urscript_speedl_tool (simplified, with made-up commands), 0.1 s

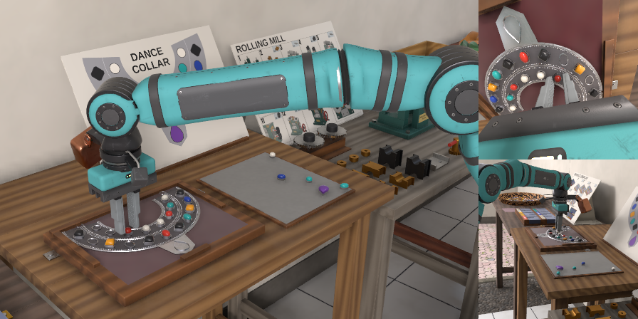R -198 585 963, 0 100 0, -73 0 -69, 19. Camera 1450, 0 43 90, 100 -1 0

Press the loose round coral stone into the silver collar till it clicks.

speedl(in_tool([0.001, 0.001, -0.005, 0.00, 0.00, 0.00]), a=5)
rq_move(211)
